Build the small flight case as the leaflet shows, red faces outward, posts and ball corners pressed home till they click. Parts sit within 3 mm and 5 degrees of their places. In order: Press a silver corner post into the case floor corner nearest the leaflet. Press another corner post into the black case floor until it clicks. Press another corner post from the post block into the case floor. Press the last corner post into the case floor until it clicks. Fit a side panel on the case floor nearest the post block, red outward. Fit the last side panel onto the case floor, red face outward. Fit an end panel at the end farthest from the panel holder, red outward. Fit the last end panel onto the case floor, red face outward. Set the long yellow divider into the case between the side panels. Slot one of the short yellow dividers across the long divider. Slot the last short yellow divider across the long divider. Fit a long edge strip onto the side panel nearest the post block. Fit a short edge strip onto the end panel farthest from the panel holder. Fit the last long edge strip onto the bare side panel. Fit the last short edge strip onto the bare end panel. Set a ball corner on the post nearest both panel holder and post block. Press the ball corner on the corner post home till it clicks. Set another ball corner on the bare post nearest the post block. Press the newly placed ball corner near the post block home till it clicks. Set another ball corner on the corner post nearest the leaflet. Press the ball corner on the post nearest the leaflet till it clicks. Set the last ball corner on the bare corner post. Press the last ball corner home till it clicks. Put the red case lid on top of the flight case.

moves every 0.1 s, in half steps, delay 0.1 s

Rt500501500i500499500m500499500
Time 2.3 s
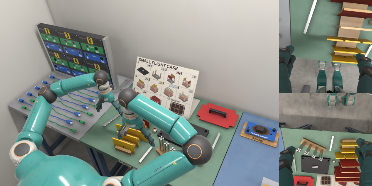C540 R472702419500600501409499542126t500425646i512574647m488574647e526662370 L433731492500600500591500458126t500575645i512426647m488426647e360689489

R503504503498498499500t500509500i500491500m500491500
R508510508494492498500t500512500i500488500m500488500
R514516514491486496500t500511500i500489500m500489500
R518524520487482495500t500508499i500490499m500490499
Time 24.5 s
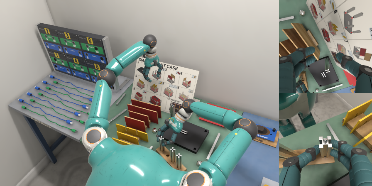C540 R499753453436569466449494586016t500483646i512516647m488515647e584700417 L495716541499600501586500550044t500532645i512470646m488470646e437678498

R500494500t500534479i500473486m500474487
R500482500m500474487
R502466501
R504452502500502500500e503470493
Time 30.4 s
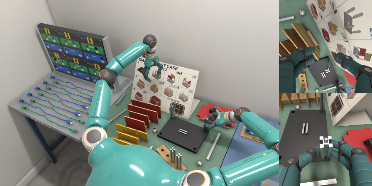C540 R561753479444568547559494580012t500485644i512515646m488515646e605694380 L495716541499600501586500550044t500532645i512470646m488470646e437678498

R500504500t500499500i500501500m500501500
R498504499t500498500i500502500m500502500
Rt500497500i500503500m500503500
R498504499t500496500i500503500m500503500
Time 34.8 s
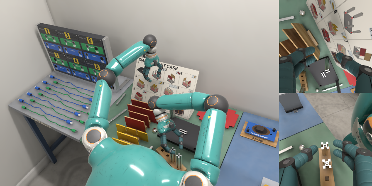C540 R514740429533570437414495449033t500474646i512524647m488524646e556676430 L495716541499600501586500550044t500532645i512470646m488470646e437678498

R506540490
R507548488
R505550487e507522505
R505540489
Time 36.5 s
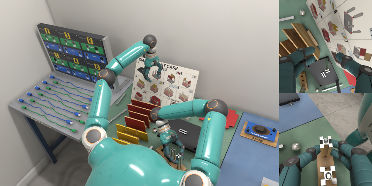C540 R516754426534570437414495449017t500483647i512516648m488517647e558683432 L495716541499600501586500550044t500532645i512470646m488470646e437678498

Rt500522490i500483493m500485494
Rt500534481i500474488m500477489
R501494498t500535478i500472486m500475487
R501484498t500534479i500471486m500474487
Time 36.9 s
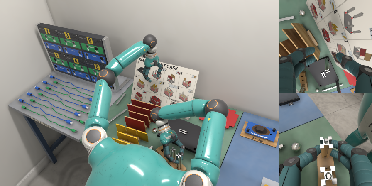C540 R516754425534570437414495449013t500486645i512516647m488515646e558683432 L495716541499600501586500550044t500532645i512470646m488470646e437678498

R500468500
R499452502i500471485
R506444507500498500500e501466487
R514442514500494500500e498456484
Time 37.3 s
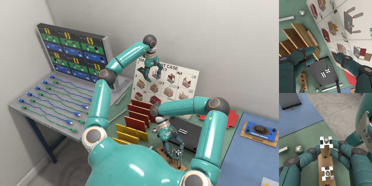C540 R517744426534570437415495448012t500486645i512516647m488515646e559677430 L495716541499600501586500550044t500532645i512470646m488470646e437678498

R522448526500488500500e490448483
R530460536502484501500e479442483
R540478545500482500500e483462489
R551490556500478500500e483474493
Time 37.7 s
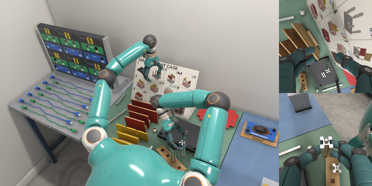C540 R523735434540570442421495439012t500486645i512516647m488515646e556667427 L495716541499600501586500550044t500532645i512470646m488470646e437678498

R556508562500474500500e475478498
R557524565501472498500e478496506
R550536557501474498500e484512513
R537552541499480497500e480516516
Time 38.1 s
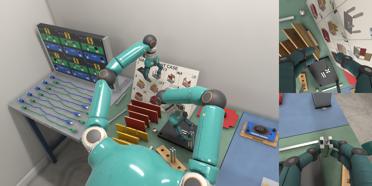C540 R536740447551570451434495425012t500486645i512516647m488515646e552666428 L495716541499600501586500550044t500532645i512470646m488470646e437678498

R523550527499488497500e483518515
R512538514500494500500e494518510
R506522507502496501500
hold
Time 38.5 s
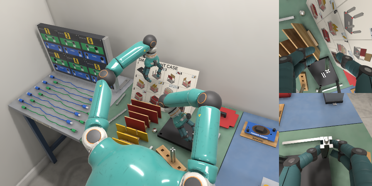C540 R539748452555570454439495421012t500486645i512516647m488515646e549669430 L495716541499600501586500550044t500532645i512470646m488470646e437678498

hold
hold
hold
R500506500499498502500
R500510500499496502500
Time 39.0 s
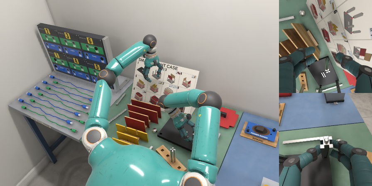C540 R539748452555570454439496421012t500486645i512516646m488515646e549670430 L495716541499600501586500550044t500532645i512470646m488470646e437678498

R500514500
R500516500
R500514500
R500510500
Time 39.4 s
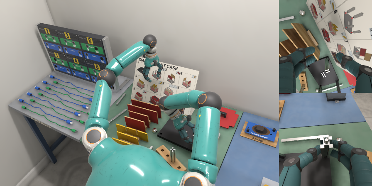C540 R540752452555570455441495420012t500486645i512516647m488515646e550672431 L495716541499600501586500550044t500532645i512470646m488470646e437678498

R500506500
Rt500532480m500473486
hold
R500500500
R500502500
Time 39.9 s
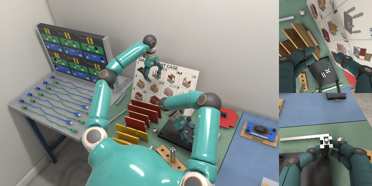C540 R540753452555570455441495420013t500486645i512515646m488515646e550672431 L495716541499600501586500550044t500532645i512470646m488470646e437678498

R500510500
R499518502500498500500
R499522502
R500528500499500502500
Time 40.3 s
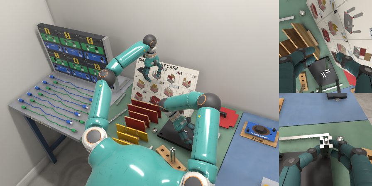C540 R539754452556569455441495419012t500486644i512515646m488515646e549674432 L495716541499600501586500550044t500532645i512470646m488470646e437678498

Rt500533479i500472486m500474487
R500526500
hold
hold
R500516500
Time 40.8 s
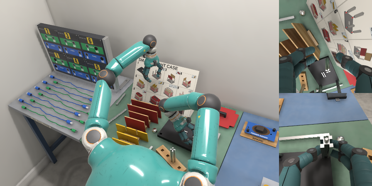C540 R540755452556569454441495420012t500486644i512516646m488515645e549674432 L495716540499600501586500550044t500532645i512470646m488470646e437678498

R500506500e501496498
R498498499e495486496
R498490499e498486495
Re503496497
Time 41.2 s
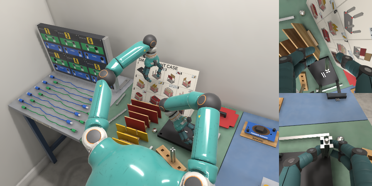C540 R540754452555570454441494420012t500486644i512516646m488515646e549672432 L495716541499600501586500550044t500532645i512470646m488470646e437678498

R500492500
hold
hold
Rt500531481i500473487m500475488
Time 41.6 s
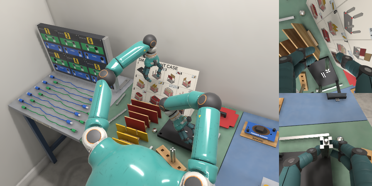C540 R540753452555570455441494420012t500486644i512516646m488515646e550673432 L495716541499600501586500550044t500532645i512470646m488470646e437678498

R500502500t500516493i500486495m500488496
R498506499t500499500i500500501m500500501
R498506499t500499500i500502500m500501500
Rt500498500i500503500m500503500
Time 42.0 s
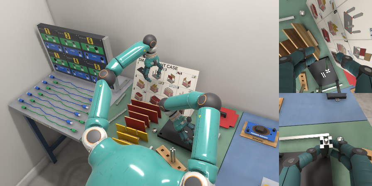C540 R540754452555570454441494420016t500484645i512517647m488516647e550673432 L495716541499600501586500550044t500532645i512470646m488470646e437678498

Rt500498499i500503499m500504499
R499500502t500493500i500507500m500507500
R497490503t500491500i500506500
R494476504t500494501
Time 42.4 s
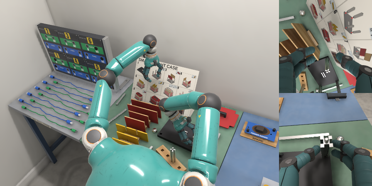C540 R539753452555570455441494419028t500477645i512523647m488522646e549673432 L495716541499600501586500550044t500532645i512470646m488470646e437678498

R492458508
R487446510e489470489
R484444508500502500500e485468489
R478448502500504500500e485472489
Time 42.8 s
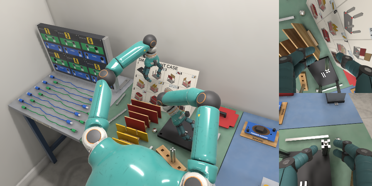C540 R536742454555570455441494420032t500475645i512525647m488524646e547667430 L495716541499600501586500550044t500532645i512470646m488470646e437678498

R467462491500510500500e486480492
R455476479502518501500e486488496
R447486471502522501500e483490499
R442494467500524500500e480494502
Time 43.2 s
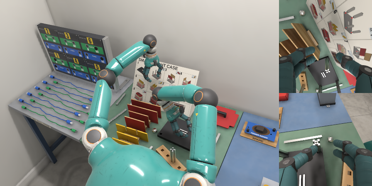C540 R527736450549571449432495427032t500475645i512525647m488524646e544664429 L495716541499600501586500550044t500532645i512470646m488470646e437678498

R440500467500524500500e480496502
R438504466500526500500e479500504
R440508467498524499500e481504505
R448510470498522499500e482504506
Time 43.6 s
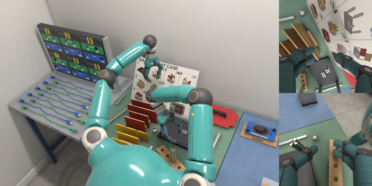C540 R513737442539571441419495441032t500475645i512525647m488524646e539663430 L495716541499600501586500550044t500532645i512470646m488470646e437678498

R464510478498516499500
R479508489498510499500
R491504496
hold
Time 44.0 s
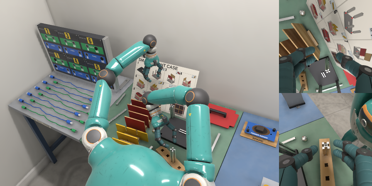C540 R508738439535569437415495448032t500475645i512525647m488524646e537664431 L495716541499600501586500550044t500532645i512470646m488470646e437678498

R500500500
hold
R501502498
R502508496
R504518495
R505532493
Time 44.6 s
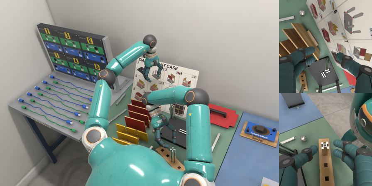C540 R508740438534570437415495448032t500475645i512525647m488524646e538665431 L495716541499600501586500550044t500532645i512470646m488470646e437678498

R506542492e504514506
R507548488e503518508
R507548488e505520509
R505538489e504516506
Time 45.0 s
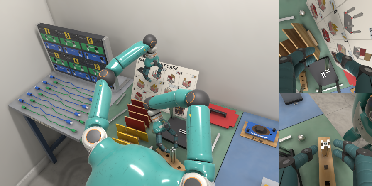C540 R509749436534569437415495448032t500475645i512525647m488524646e538670433 L495716541499600501586500550044t500532645i512470646m488470646e437678498

R502524494e503510503
R502514496e504506502
Re503498499
hold
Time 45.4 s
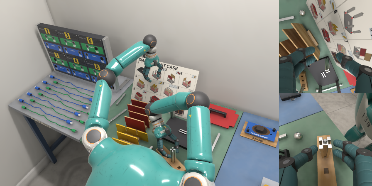C540 R510754435534570437415495448032t500475645i512525647m488524646e539671434 L495716541499600501586500550044t500532645i512470646m488470646e437678498

hold
Rt500504500i500495500m500497500
Rt500505500m500496500
Rt500505500i500495500m500496500
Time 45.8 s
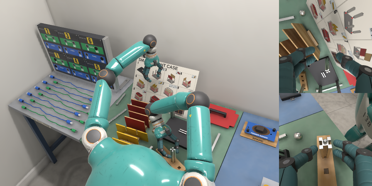C540 R510754435534570437415495448029t500477645i512523647m488523646e539671434 L495716541499600501586500550044t500532645i512470646m488470646e437678498

Rt500505500i500495500m500496500
Rt500505500i500495500m500496500
Rt500505500i500495500m500496500
Rt500505500i500494500m500496500
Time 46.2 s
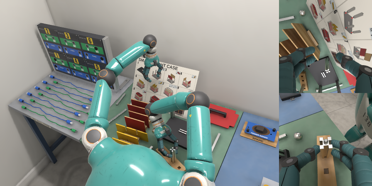C540 R510754435534570437415495448018t500482646i512517647m488518646e539671434 L495716541499600501586500550044t500532645i512470646m488470646e437678498

Rt500500499i500499500m500496501
Rt500507497i500494498m500496499
Rt500521490i500484493m500486494
Rt500533481i500475487m500477488
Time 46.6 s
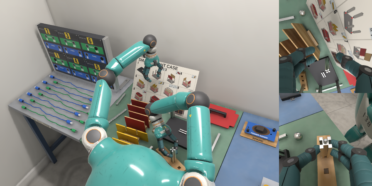C540 R510754435534570437415495448016t500483645i512516647m488516647e539671434 L495716541499600501586500550044t500532645i512470646m488470646e437678498

Rt500535479i500472486m500475487
R500498500
R500486500t500533480i500472486
R499472502
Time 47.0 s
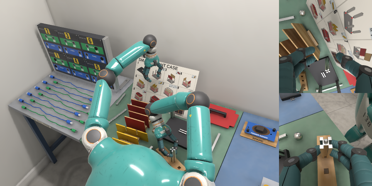C540 R510753435534570437415495448013t500485645i512515647m488515646e539671433 L495716541499600501586500550044t500532645i512470646m488470646e437678498

R499458502501498503500
R498450506502494505500e502468484
R496466516506482511500e497472486
R491486527510468517500e499484491
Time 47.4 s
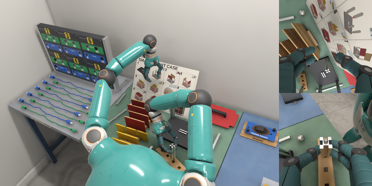C540 R509744436535572439417493445013t500485645i512515646m488515646e540665430 L495716541499600501586500550044t500532645i512470646m488470646e437678498

R489496537512456522500e500488494
R487498542514450523500
R484498543517446522500
R485500541516442518500
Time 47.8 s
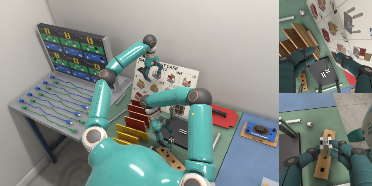C540 R507744445539583460442489419013t500485645i512515646m488515646e540663429 L495716541499600501586500550044t500532645i512470646m488470646e437678498

R486500544514442512500e496490494
R486498544513442510500e492488494
R486498544513440505500e493490495
R486500544513438501500e493492497
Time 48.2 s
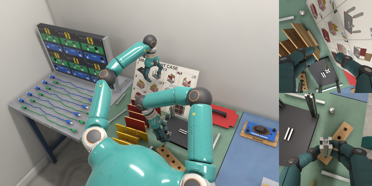C540 R504744455543590489484495401013t500485645i512515646m488515646e539661428 L495716541499600501586500550044t500532645i512470646m488470646e437678498

R485502541512440496500e487494499
R485504541512440492500e486494498
R486506544512442488500e480496500
R487508542511444483500e478498502
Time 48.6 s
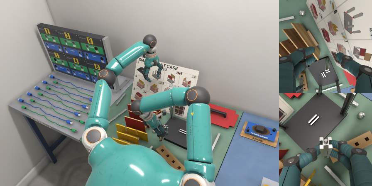C540 R501744465545588517531503405013t500485645i512515646m488515646e535660428 L495716541499600501586500550044t500532645i512470646m488470646e437678498

R487510542513444479500e473500502
R488514540513446475500e481514509
R488512538511452474500e487526516
R489512532507462477500
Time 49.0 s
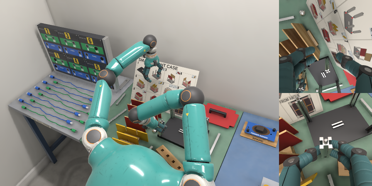C540 R498746475547577544567502426013t500485645i512515646m488515646e531663430 L495716541499600501586500550044t500532645i512470646m488470646e437678498

R493510523505474483500
R496506514505484489500
R500502506
hold
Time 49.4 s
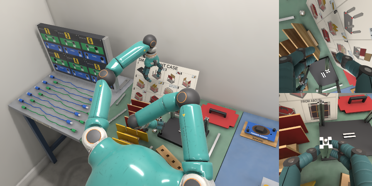C540 R497748480546569555579496439013t500485645i512515646m488515646e528664431 L495716541499600501586500550044t500532645i512470646m488470646e437678498

R500500500500500500500
hold
hold
R499504497500496500500
R499508497500494500500
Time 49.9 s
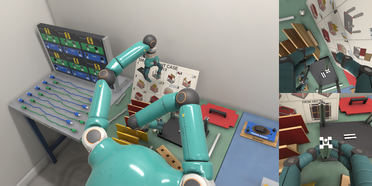C540 R497749480546569556580496440013t500485645i512515646m488515646e528664431 L495716541499600501586500550044t500532645i512470646m488470646e437678498

R501512498500494500500
R502514501
R500516500
R500514500
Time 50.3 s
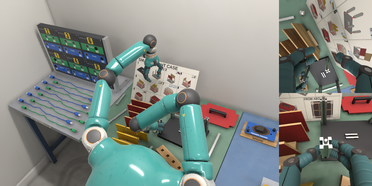C540 R497752480544569557582496443013t500485645i512515646m488515646e528666432 L495716541499600501586500550044t500532645i512470646m488470646e437678498

R500508500
hold
hold
hold
R500508500t500532481i500471485m500475487
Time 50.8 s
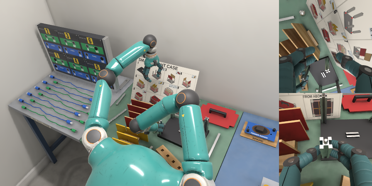C540 R497753480544569557582496442013t500485645i512515646m488515646e528666433 L495716541499600501586500550044t500532645i512470646m488470646e437678498

R500518500
R500524500
R501528498497500501500
R501526498t500533480i500472486m500475488
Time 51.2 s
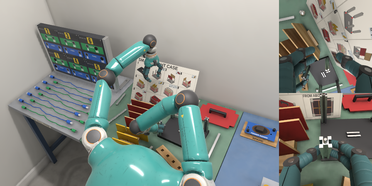C540 R497754480545568558581496442012t500486644i512515646m488515645e527668433 L495715540499600501586500550044t500532645i512470646m488470646e437678498

hold
hold
hold
R500516500
R500506500
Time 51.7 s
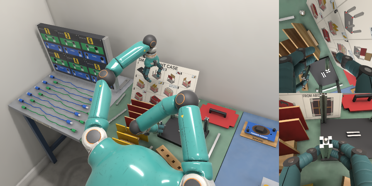C540 R497754480545568558581496442012t500486644i512516646m488515645e528668433 L495716540499600501586500550044t500532645i512470646m488470646e437678498

R500498500
R500492500
R500490500
hold
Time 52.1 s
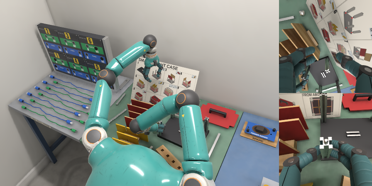C540 R497754480544570557582495442012t500486644i512516646m488515645e528667433 L495716541499600501586500550044t500532645i512470646m488470646e437678498

hold
hold
R498500499t500526486i500478490m500481491 L494508493500496500500t500496500i500504500m500504500
R498502499t500509497i500492498m500493498 L488516486498490499500t500488500i500512500m500512500
